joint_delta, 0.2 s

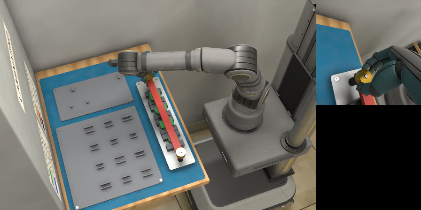R joints 141 -21 117 93 -14 97 120, 366 -154 879, 0 -1 -100, -81 -58 1, 25, tips 10 20 104, 20 57 105, 5 57 104. Torso joints 337. Base. Camera 614 655 1980, -18 -52 -83, -94 33 0

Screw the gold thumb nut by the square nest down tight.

R498501497500503498494502t501500500i500502500m500501500 B500500500
